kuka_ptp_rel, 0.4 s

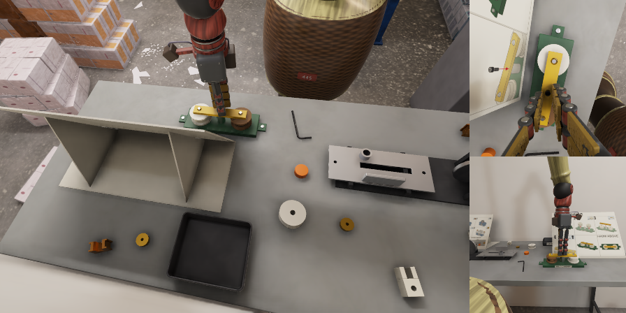R joints 23 9 37 101 0 33 -133, 474 -190 75, -1 0 -100, -94 -33 1, 16. Torso joints 243. Camera 865 0 567, -46 -20 -87, -29 96 -7

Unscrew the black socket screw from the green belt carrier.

PTP_REL {A1 -0.30, A2 0.41, A3 -0.02, A4 -0.52, A5 -0.66, A6 -0.09, A7 51.03}
